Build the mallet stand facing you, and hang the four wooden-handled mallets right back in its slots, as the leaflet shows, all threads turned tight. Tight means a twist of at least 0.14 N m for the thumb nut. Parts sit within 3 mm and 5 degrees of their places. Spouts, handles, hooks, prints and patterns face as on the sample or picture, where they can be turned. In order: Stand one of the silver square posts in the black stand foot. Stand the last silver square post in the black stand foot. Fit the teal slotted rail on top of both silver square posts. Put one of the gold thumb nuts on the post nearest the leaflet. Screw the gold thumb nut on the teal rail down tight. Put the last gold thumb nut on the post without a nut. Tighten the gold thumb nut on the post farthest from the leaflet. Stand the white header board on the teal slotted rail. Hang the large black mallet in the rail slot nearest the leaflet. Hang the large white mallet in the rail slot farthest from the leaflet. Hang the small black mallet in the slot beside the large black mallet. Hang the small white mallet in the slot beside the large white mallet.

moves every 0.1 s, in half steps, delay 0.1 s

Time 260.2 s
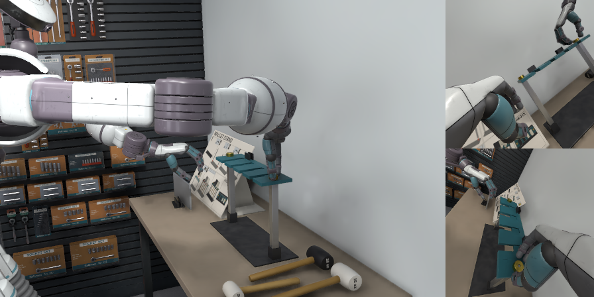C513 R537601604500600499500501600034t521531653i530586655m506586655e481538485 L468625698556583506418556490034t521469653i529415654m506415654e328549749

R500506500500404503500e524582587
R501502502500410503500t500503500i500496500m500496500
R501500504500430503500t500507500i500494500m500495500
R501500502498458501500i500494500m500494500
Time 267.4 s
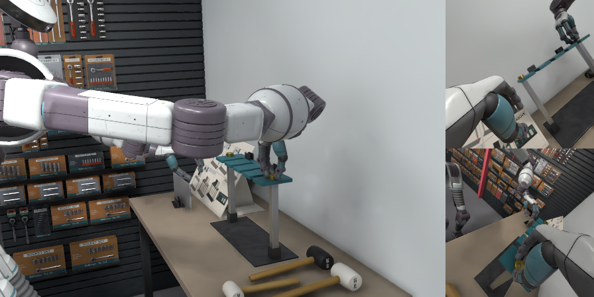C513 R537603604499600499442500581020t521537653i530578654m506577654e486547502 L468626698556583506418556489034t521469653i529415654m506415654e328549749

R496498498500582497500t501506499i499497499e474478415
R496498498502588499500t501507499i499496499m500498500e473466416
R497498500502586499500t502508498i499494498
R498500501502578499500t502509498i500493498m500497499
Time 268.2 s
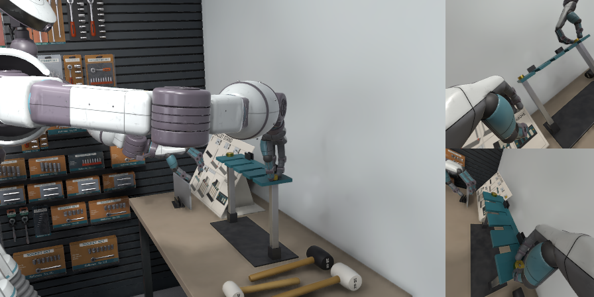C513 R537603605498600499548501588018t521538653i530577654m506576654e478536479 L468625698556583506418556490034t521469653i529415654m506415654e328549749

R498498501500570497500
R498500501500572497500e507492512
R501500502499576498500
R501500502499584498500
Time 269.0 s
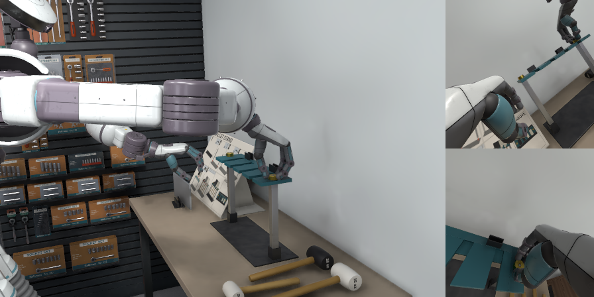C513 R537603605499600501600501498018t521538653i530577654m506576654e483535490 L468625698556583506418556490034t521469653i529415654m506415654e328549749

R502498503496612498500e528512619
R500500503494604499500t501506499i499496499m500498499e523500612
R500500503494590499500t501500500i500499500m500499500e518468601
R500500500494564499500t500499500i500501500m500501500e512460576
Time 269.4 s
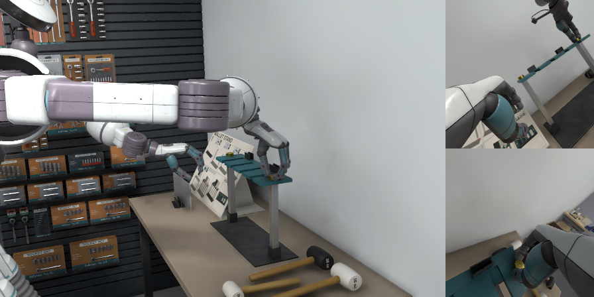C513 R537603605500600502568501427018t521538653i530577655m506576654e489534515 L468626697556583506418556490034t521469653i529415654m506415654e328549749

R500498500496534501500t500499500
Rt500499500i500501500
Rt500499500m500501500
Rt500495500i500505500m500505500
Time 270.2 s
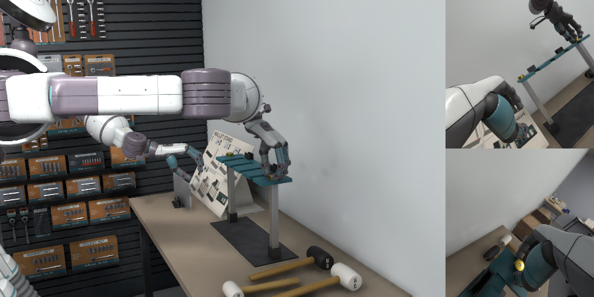C513 R537603605500600500557500418035t521531653i531586655m506586654e490531520 L468625698556583506418556489034t521469653i529415654m506415654e328549749

R500498500500488500500e500474493
R500496500500472500500e499454481
R499494498500440500500
R496498498501410502500
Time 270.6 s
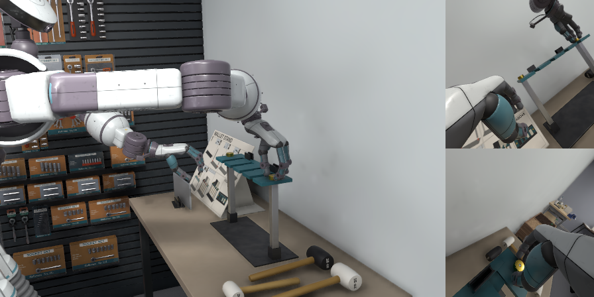C513 R537602605500600500567500425034t521531653i530585654m506585654e490527519 L468626698556583506418556489034t521469653i529415654m506415654e328549749

R498500497503388500500
R499498496503382500500
R499500496503384500500e466498383
R499500498504388502500
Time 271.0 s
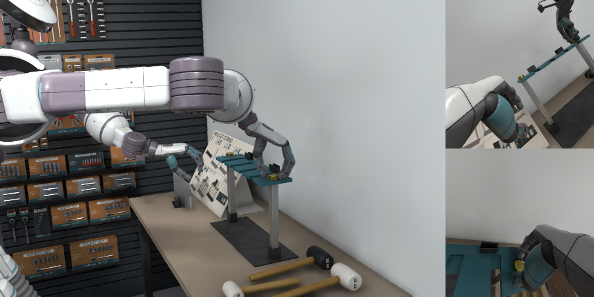C513 R537602605500600498600500501034t521531653i530585654m506585654e485524495 L468625697556583506418556490034t521469653i529415654m506415654e328549749

R499498498504398502500e468498417
R499500498504410502500
R500500497504420502500
R502500499504426502500e486500468
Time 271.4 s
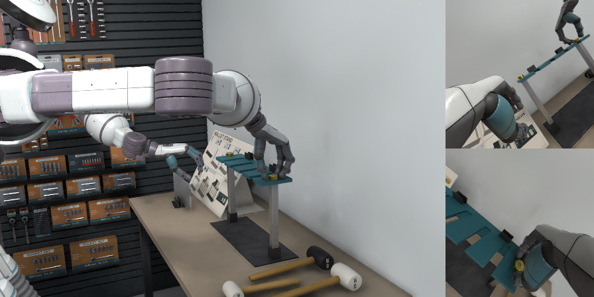C513 R536602605500600498579501561034t521531653i530585654m506585654e480524482 L468625698556583506418556490034t521469653i529415654m506415654e328549749

R502500499504430502500
R503498500504434502500
R503498500504436502500
R503500500502434503500e504544505
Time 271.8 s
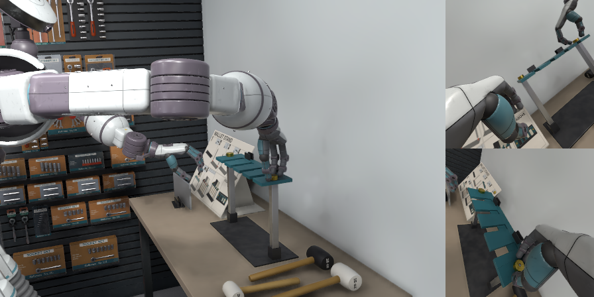C513 R536602605500600499544501590034t521531653i530585654m506585654e479526480 L468625698556583506418556490034t521469653i529415654m506415654e328549749

R502502499501432502500e506570515
R501502502501430502500e509588526
R501502502501434502500e509588536
R500506500500444503500
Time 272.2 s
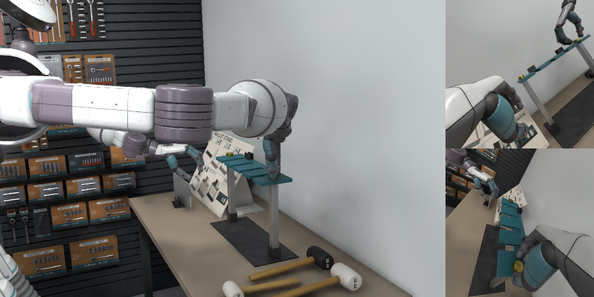C513 R537602605500600500499500600034t521531653i530585654m506585654e481541485 L468626697556583506418556489034t521469653i529415654m506415654e328549749

R502504499500460503500
R500500500500478503500
hold
hold
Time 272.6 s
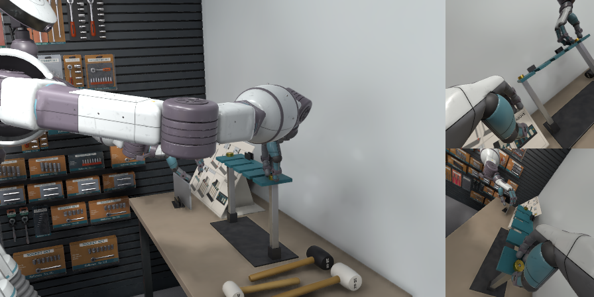C513 R537603604499600500480500598034t521531653i530585654m506585654e482545489 L468625698556583506418556489034t521469653i529415654m506415654e328549749

Rt500502500i500498500m500497500
Rt500506500i500495500m500494500
Rt500509500i500492500m500491500
Rt500510500i500490500m500495500
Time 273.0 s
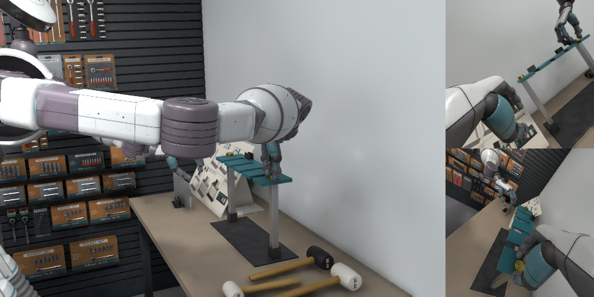C513 R537603604499600499480500598024t521536653i529581654m506580655e482545489 L468625698556583506418556490034t521469653i529415654m506415654e328549749

Rt500503500i500496500m500495500
Rt501502499m500499499
R500502500t502517495i500490497m500495498
Rt504531489i500481493m500491496
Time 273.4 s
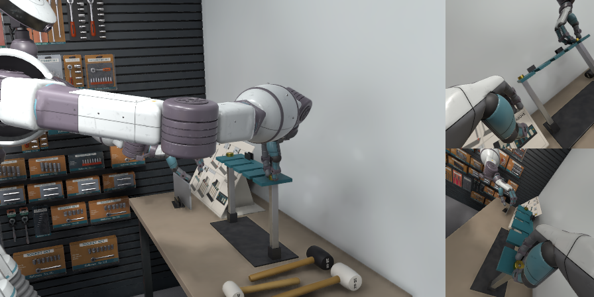C513 R537603604499600499480500598019t521538653i530578655m506577654e482545489 L468625698556583506418556490034t521469653i529415654m506415654e328549749

Rt505537485i500477491m500489496
Rm500489495
Rt504536485i498476490m501488495
hold
hold
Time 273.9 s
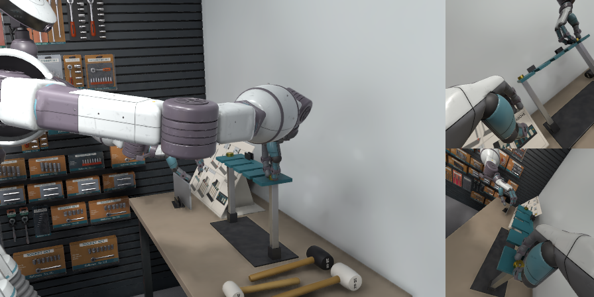C513 R537603604499600499480500598015t521540653i530577654m505576654e482545489 L468625697556583506418556490034t521469653i529415654m506415654e328549749

hold
Rt505535486i501477491m501489496
R498500501500512500500
R498500501500526500500t504534487
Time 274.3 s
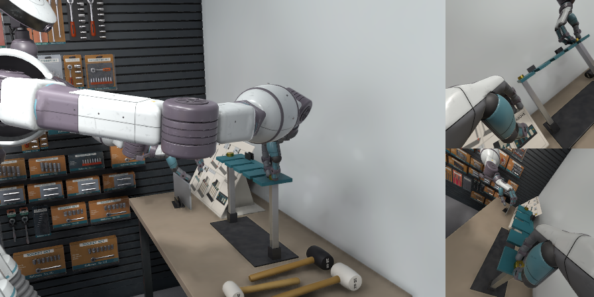C513 R537603604499600499482500598015t521540653i530576654m506575654e482545489 L468625698556583506418556490034t521469653i529415654m506415654e328549749

R497500502502534499500t504533487i499479492
R497500502502536499500t504532487
R498500501500538500500t504531488i499480493m501490496
R500500503500538500500
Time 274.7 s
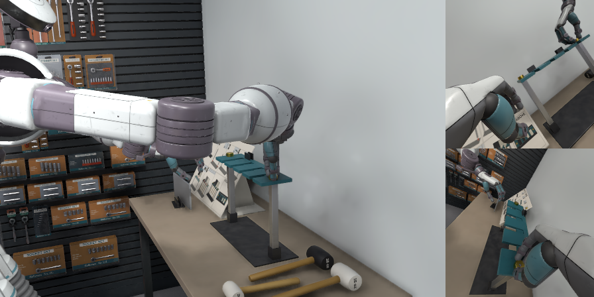C513 R536603604499600500507500600016t521540653i531576654m506576654e480543483 L468625697556583506418556490034t521469653i529415654m506415654e328549749

R500500503500538500500i499481492
R498500504499538498500t504530489i498481493
R498500504499538498500t505529489i498482493m500490496
R500500503502536499500
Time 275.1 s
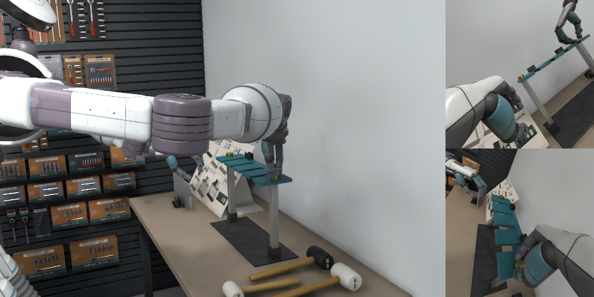C513 R536603605499600499532501595016t520539653i531576654m506576654e478541480 L468625697556583506418556490034t521469653i529415654m506415654e328549749

R500500503502536499500e497486490
R500500503500538500500
R500500503499538498500
R500500503499538498500
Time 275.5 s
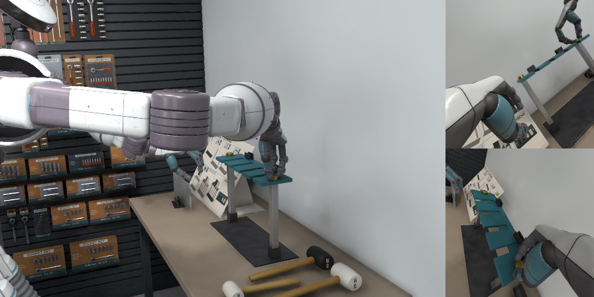C513 R537603605499600500555501583016t521540653i530576654m505575654e478538479 L468625697556583506418556490034t521469653i529415654m506415654e328549749

R500500503499536498500
R500500503500538500500
R500500503500538500500e504496509
R500500503500538500500
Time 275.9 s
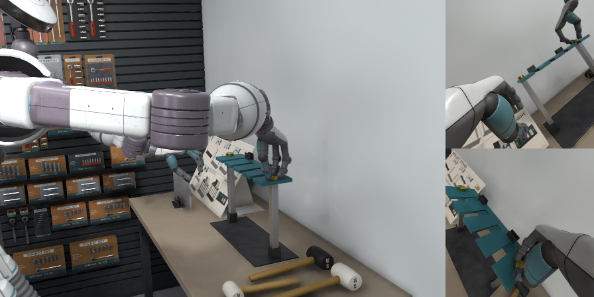C513 R537603605499600500575501567016t520540653i530576654m505575654e478538480 L468625697556583506418556490034t521469653i529415654m506415654e328549749

R500500503499536498500
R502500503499536498500
R502500503499538498500
R500500503499538498500
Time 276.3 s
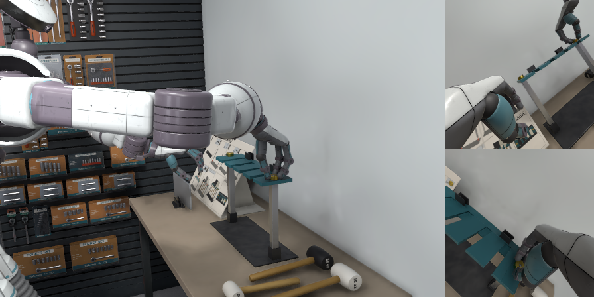C513 R537603605499600500589501546016t520540653i530576654m505576654e480539483 L468625698556583506418556490034t521469653i529415654m506415654e328549749

R500500503499538498500e511498524
R500500503500538500500
R501500502500538500500
R501500502499536498500
